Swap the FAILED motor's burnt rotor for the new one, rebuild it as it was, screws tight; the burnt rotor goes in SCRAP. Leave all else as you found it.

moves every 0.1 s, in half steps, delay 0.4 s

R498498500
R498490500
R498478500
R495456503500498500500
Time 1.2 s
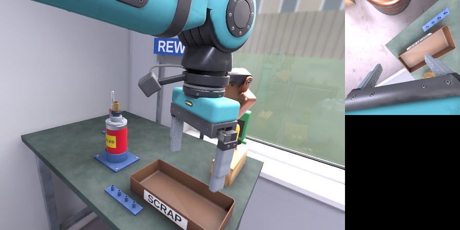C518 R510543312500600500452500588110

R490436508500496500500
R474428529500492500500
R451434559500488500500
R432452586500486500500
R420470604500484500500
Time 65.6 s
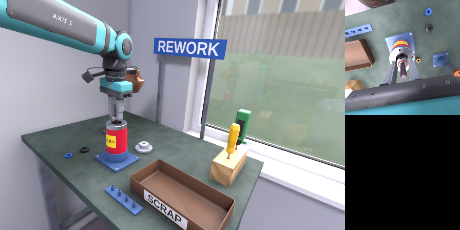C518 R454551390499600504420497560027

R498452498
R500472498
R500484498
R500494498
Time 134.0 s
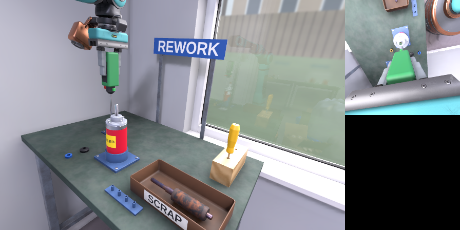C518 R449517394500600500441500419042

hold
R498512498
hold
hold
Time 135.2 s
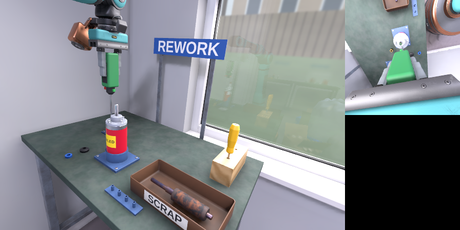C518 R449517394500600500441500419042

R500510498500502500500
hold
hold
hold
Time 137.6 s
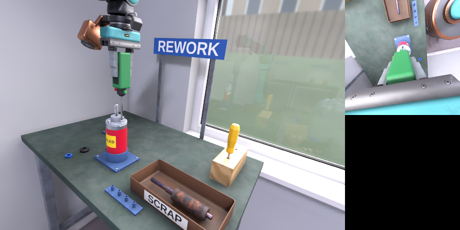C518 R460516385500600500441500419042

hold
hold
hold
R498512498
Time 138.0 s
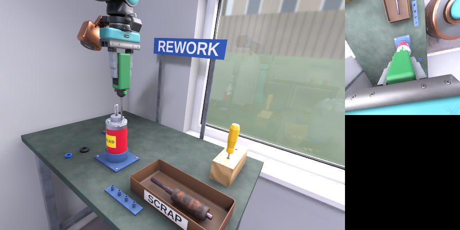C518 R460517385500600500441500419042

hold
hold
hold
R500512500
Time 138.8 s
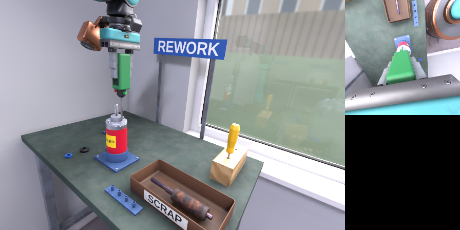C518 R460517385500600500441500419042

hold
hold
hold
hold
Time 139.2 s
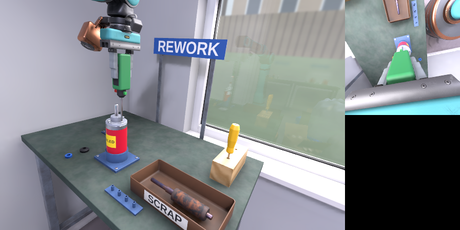C518 R460517385500600500441500419042

hold
hold
hold
R498510500
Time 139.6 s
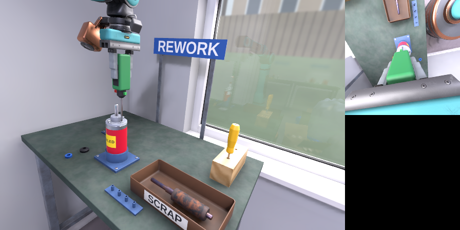C518 R460517385500600500441500419042

hold
hold
R500510498
hold
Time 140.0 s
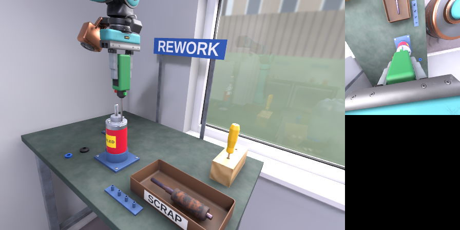C518 R460517385500600500441500419042

hold
hold
hold
hold
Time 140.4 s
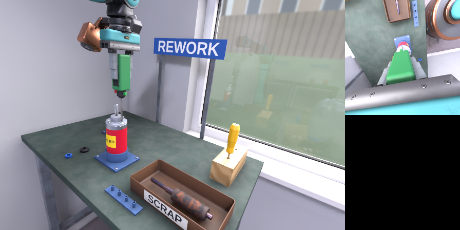C518 R460518385500600500441500419042

hold
hold
hold
R498496500
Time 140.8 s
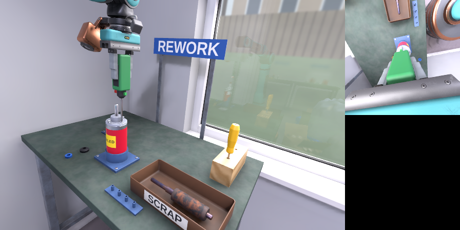C518 R460518385500600500442500418042

R496480497
R487464491
R475450485
R450450484
R429454486
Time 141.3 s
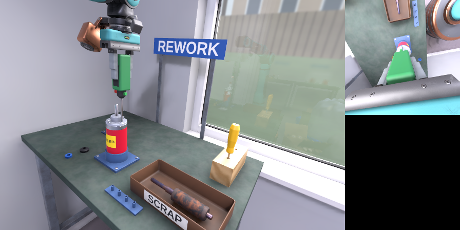C518 R460518385500600500442500419042

R442488494
R465522501
R486524499
R495518497
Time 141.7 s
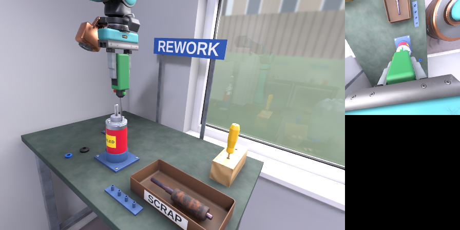C518 R458515384501600500441501419042

R496516497
R498516498
R498512498
hold
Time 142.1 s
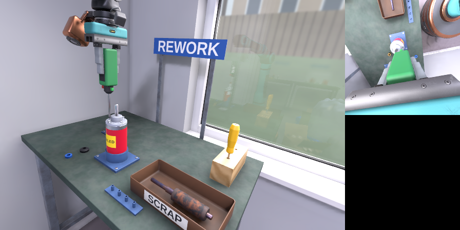C518 R451515384500600500441500419042

hold
hold
hold
R500512498
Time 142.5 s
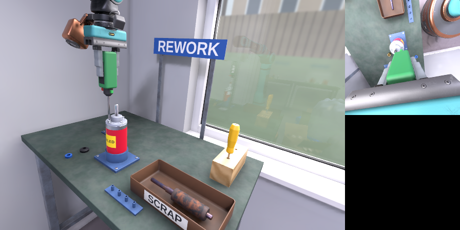C518 R450516384500600500441500419042

hold
R500514498
hold
hold
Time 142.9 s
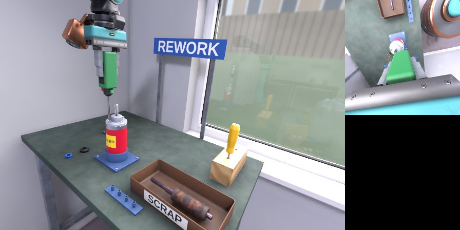C518 R450516384500600500441500419042

hold
hold
hold
R498514500
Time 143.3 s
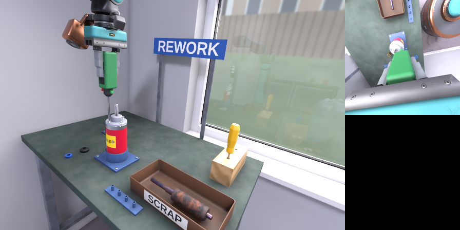C518 R450517384500600500441500419042

hold
hold
hold
hold
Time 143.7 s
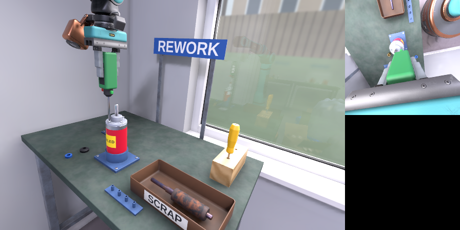C518 R450517384500600500441500419042

hold
hold
hold
hold
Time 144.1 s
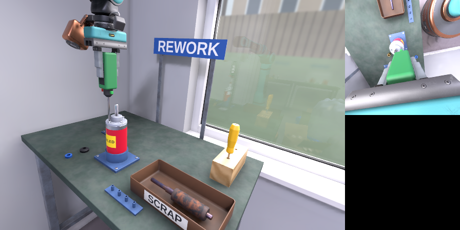C518 R450517384500600500441500419042

hold
hold
hold
hold
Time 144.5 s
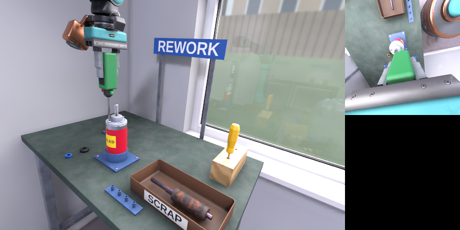C518 R450517384500600500441500419042

R500510498
hold
hold
hold
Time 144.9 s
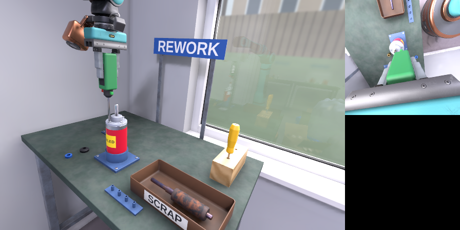C518 R450518384500600500441500419042

hold
hold
hold
hold
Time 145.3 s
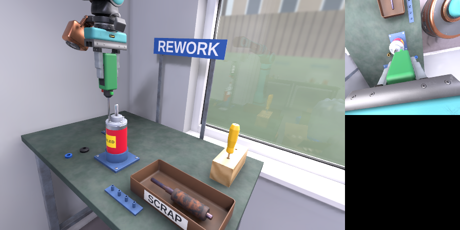C518 R450518384500600500442500419042

hold
R498494498
R498476502
R493462513
R490450529
R490448551
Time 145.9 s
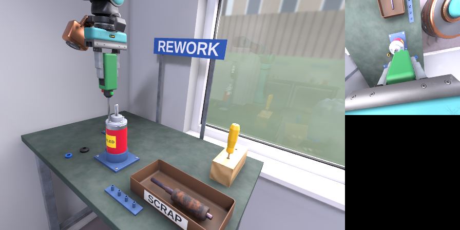C518 R450518384500600500442500419042

R499454567
R536486556
R564502537
R563512513
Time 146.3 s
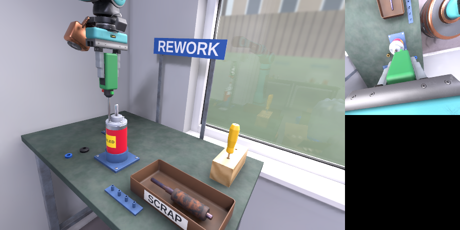C518 R450517386500600496442497419042

R543520501
R519522498
R507520497
R501518496
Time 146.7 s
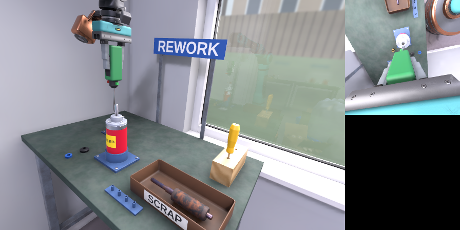C518 R453512395500600500441500419042

R501518496
R498512498
hold
hold
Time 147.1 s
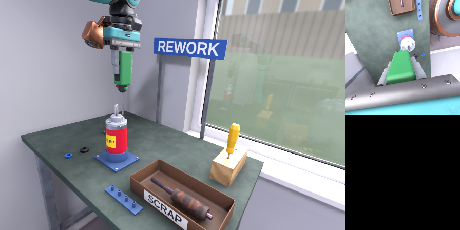C518 R459516395500600500441500419042

hold
R498512500
hold
R498514500
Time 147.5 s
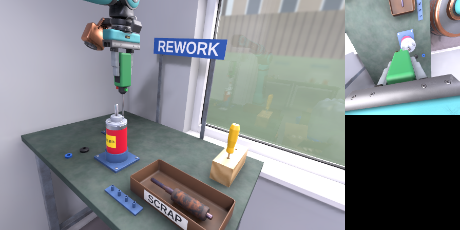C518 R459516395500600500441500419042

hold
hold
hold
hold
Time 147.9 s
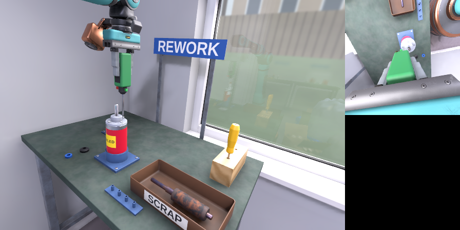C518 R459517395500600500441500419042

hold
R498514498
hold
hold
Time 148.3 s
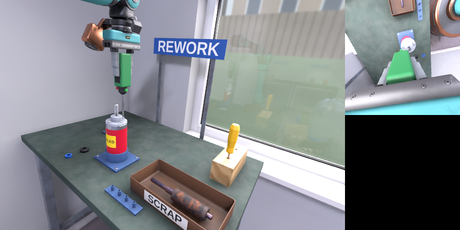C518 R459517395500600500441500419042

hold
hold
hold
hold
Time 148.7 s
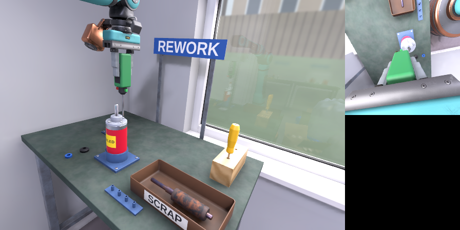C518 R459517395500600500441500419042

hold
hold
hold
hold
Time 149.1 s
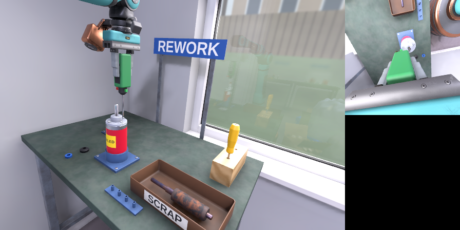C518 R459517395500600500441500419042

hold
R500512500
hold
hold
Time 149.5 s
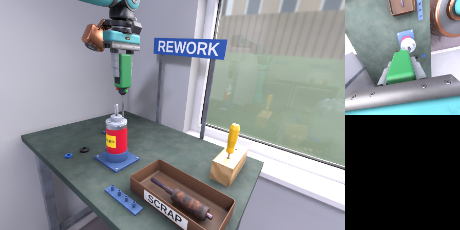C518 R459517395500600500441500419042

hold
R498510498
hold
R498512498
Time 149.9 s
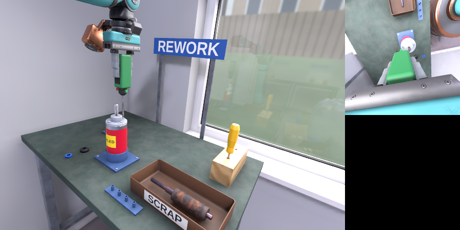C518 R459518395500600500441500419042

hold
hold
hold
R498510500
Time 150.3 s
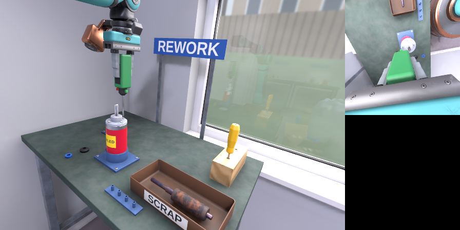C518 R459518395500600500442500418042

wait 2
R498496498
R498482498
R501456496
R502436490
R511436474
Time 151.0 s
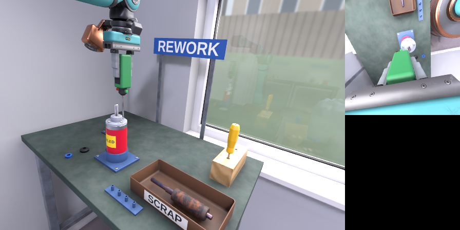C518 R459518395500600500442500419042

R524456454
R539522440
R550566433
R550590426
